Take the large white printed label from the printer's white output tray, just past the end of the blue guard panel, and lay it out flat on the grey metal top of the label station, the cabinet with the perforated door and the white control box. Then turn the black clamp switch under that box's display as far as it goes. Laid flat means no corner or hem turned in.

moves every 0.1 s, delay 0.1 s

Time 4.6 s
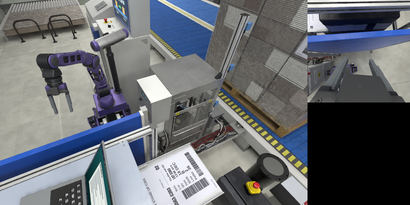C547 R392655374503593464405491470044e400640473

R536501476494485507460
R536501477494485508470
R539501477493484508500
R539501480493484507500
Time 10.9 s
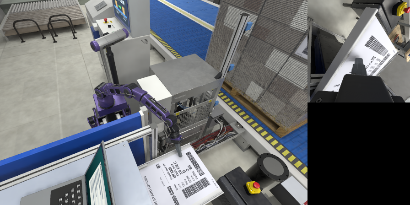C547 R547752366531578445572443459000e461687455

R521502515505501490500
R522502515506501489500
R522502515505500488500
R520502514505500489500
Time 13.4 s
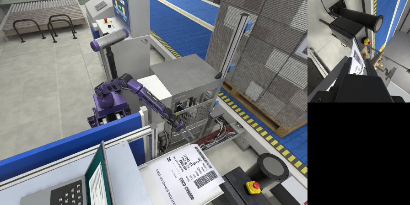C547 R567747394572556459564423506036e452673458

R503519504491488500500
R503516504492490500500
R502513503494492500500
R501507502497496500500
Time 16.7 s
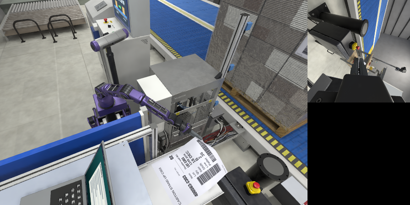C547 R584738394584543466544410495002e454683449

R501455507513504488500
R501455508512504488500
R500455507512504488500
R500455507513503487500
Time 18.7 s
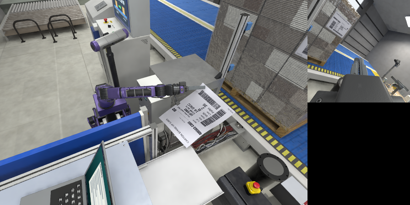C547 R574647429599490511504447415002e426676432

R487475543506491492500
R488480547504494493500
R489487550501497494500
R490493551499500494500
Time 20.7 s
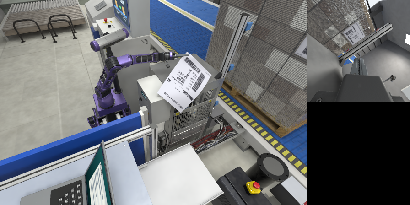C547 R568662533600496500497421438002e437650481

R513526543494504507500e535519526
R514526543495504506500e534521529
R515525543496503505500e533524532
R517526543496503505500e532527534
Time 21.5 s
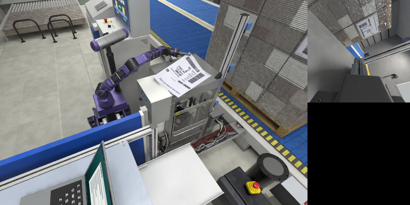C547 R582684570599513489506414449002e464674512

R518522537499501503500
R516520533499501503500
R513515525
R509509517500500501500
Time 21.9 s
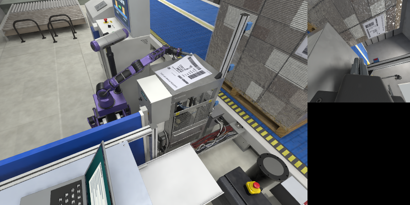C547 R589694586597518487509414450002e467689531

R504505508
hold
hold
R501499500
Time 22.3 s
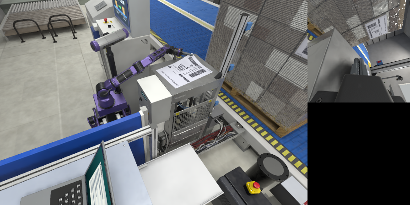C547 R590696589597519487510414450002e467693535

hold
R500500500
R500500500500500500515
hold
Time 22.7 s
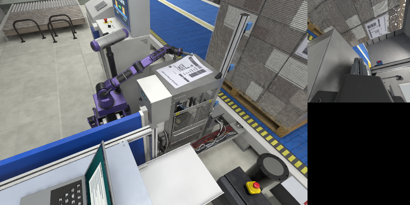C547 R591696589597519487510414450003e467693535

R500500500
hold
R499500501
R497499506500498500500
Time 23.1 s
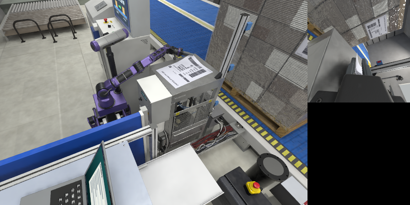C547 R591696589597519487510414450017e467693535

R493497512500496500500
R491495516500494500500
R490495519500493501500
R490495519500493501500
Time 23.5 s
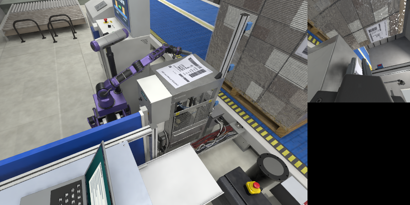C547 R587694595598519495514414451017e466689533

R490495517500494500500
R495498510
R499499503500499500500
hold
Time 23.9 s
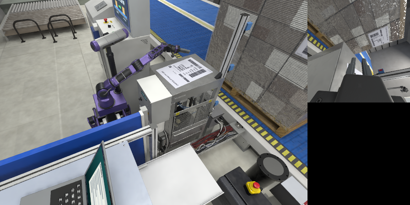C547 R584693600598519500517414452017e466687533

hold
R498495486504496500513
R497490471508492500500e503471444
R495485458511489501500e498468431
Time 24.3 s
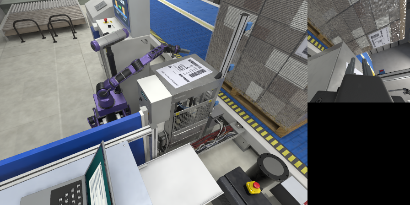C547 R583690594598519507520417448030e466681520

R494485458512487501500e491469430
R493483454512487501500e486474432
R493484454513487501500e484481436
R492484454513487501500e482488439
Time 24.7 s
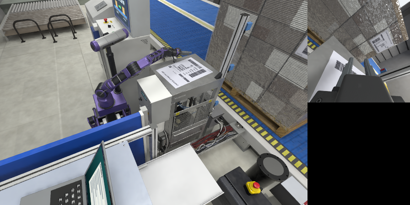C547 R581684575594517529532428438030e462670491

R491483453513487501500e481493442
R490484452513487502500e479496446
R488487450512488503500e476496451
R484489450512490505500e471491462
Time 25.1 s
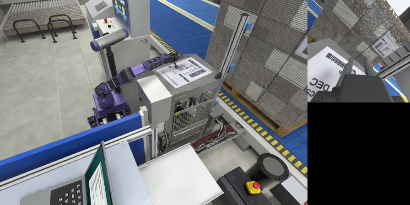C547 R577677554587513548546441433030e453667468

R481492452511492506500
R478495451510495507500
R476499451508497510500
R473502454507498512500
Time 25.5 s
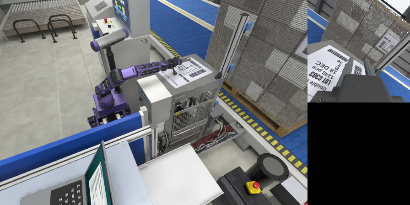C547 R568675532581515557557458430030e436657461

R471504455506500513500
R471507453506501513500
R470508455505501514500
R470509456505501514500
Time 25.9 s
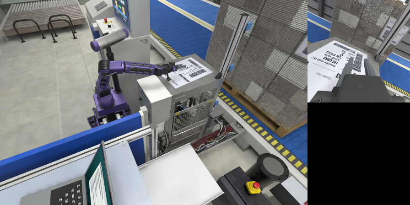C547 R555678512577526558563477426030e420646467

R469509456505501514500
R467508457507501513500
R465508459508500512500
R463508462509500511500
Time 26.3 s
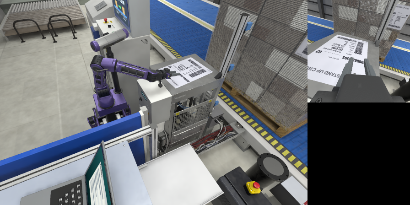C547 R541681493572535560564497424030e410643470

R461508464510499509500
R458508468512498507500
R456507470514498505500
R454506474516498503500
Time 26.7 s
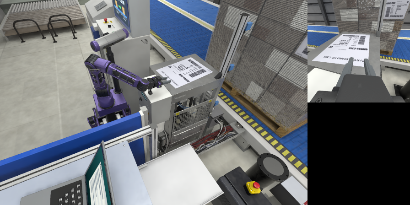C547 R523685478568531566564518426030e402641470

R453506477517498502500
R453507477518497501500
R452507478518497501500
R452508479518498501500
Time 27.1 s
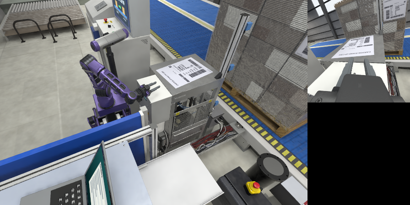C547 R502687468565514574565539435030e395642467

R452512483518498502500
R454519487517498505500
R456528492515498508500
R463537502511498511500
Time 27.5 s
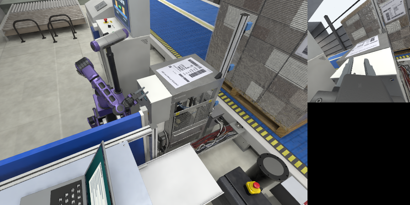C547 R482695462564500577562558448030e389644462

R470544509508498514500
R478548516505498516500
R484550521502498517500
R487550523500498518500
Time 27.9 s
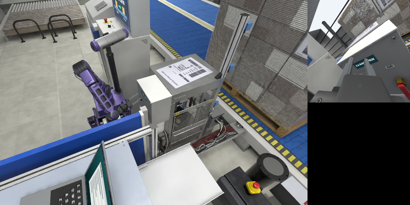C547 R471715468562508578548575455030e388646458

R488549523499499518500
R489547522499499517500
R490544520499499516500
R492535516499499512500
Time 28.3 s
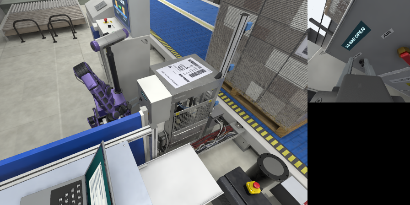C547 R466736478557523579528585455030e390647454

R494525512499499509500
R497513506
R499504502
hold
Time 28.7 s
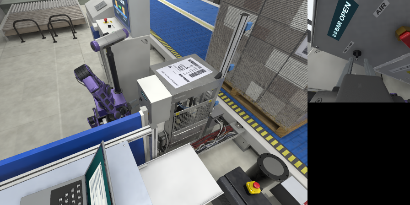C547 R464742481554528579522586455030e391649452

hold
R504502507
R508504513501500501500
R509505516
R508504515500500500500
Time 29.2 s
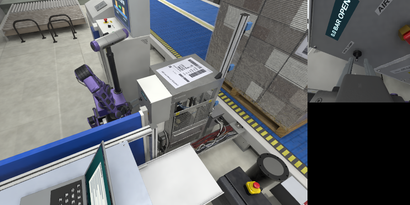C547 R466744485554528580521587455030e393649451

R507503513
R506503510
R503502505
hold
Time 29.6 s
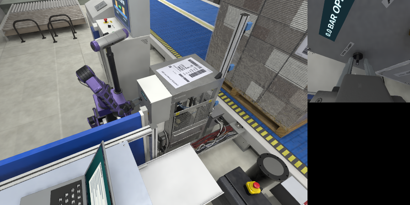C547 R469745490553528580522587455030e394650450

hold
R500500500500500500470
hold
hold
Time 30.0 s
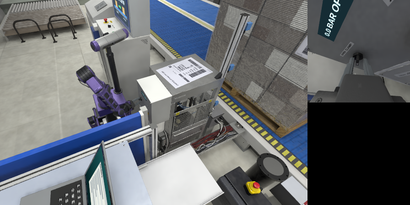C547 R469745490553528580522587455011e394650450

hold
hold
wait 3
R501503499504500502500
R501503499510500505500
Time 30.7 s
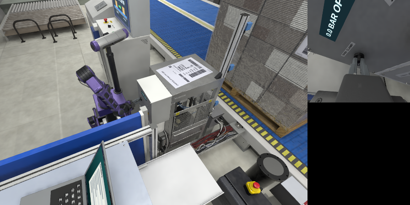C547 R469744491553526581520589458008e394651449

R501503499514500507500
R501503499516500508500
R501504499517500508500
R501504499517500508500
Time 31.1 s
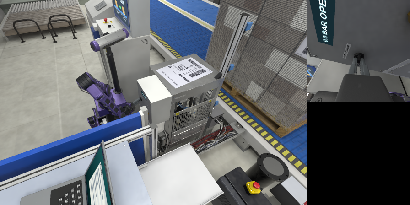C547 R469744491551511586509598482008e396659438

R501504499516501508500
R501505499516501508500
R501505499516501508500
R501505499517500509500
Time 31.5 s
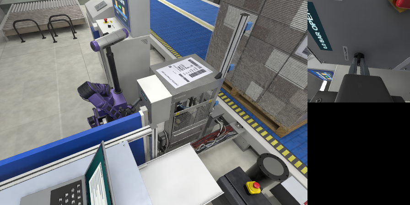C547 R469744491550495586497600508008e398669429

R500505499516500509500
R500506499515500508500
R500506499514500507500
R500506499512500507500
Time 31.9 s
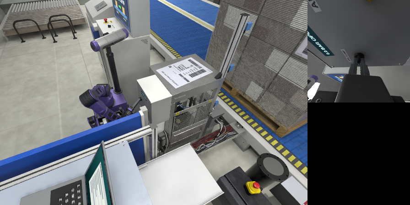C547 R469743491551479583485593533008e400678422

R500506499510500506500
R500506499508500505500
R500507499506500504500
R500507499504500504500
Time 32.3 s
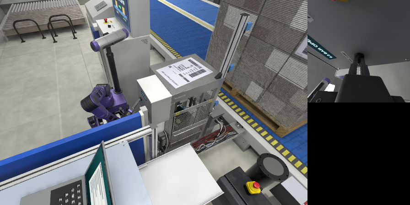C547 R469743491553470579479586546008e400684419

R500507499503500503500
R500507499504500504500
R500507499504500504500
R500507499504500504500
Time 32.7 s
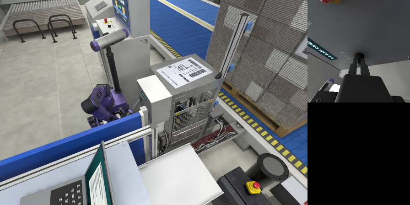C547 R469743491554467578477583550009e401686418

R500507499503500504500
R500507499502500504500
R500507499502500504500
R500500500500500500500
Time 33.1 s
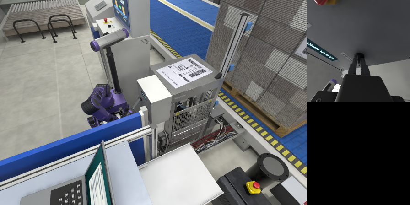C547 R469743490554466577476581553010e401687417

hold
R500500500500500500500
hold
hold
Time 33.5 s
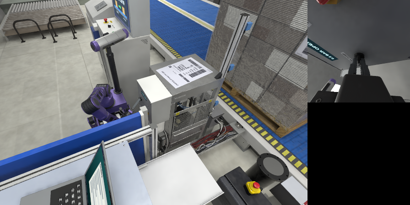C547 R469743490554467578476583551009e401687418

R500500500502500500521
hold
hold
hold
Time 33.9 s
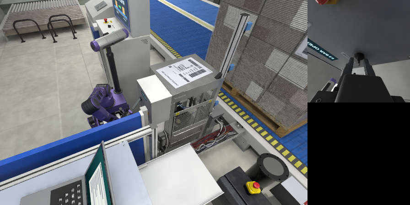C547 R469743491554466577477582552030e401687417

R498502497
R493504491
R488507484
R484510478
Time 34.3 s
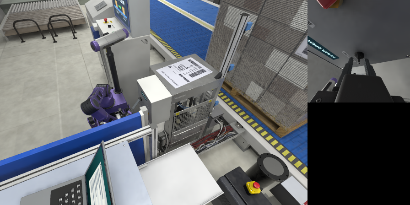C547 R466745486554466577477582553030e398688417

R482511476
R482511476
R484510479
R488508484
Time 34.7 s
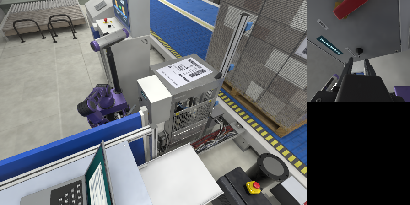C547 R459749476554466577477582553030e393690415

R492505489
hold
hold
R500500500
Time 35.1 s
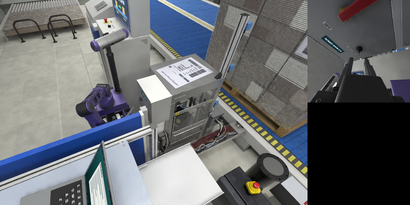C547 R457751473554466577477582553030e391691415

hold
hold
hold
hold
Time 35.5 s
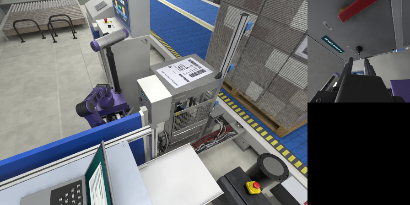C547 R457751473554466577477582553030e391691415

hold
hold
hold
hold
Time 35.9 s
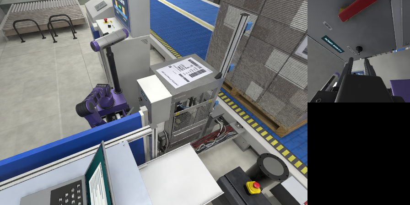C547 R457751473554466577477582553030e391691415

done
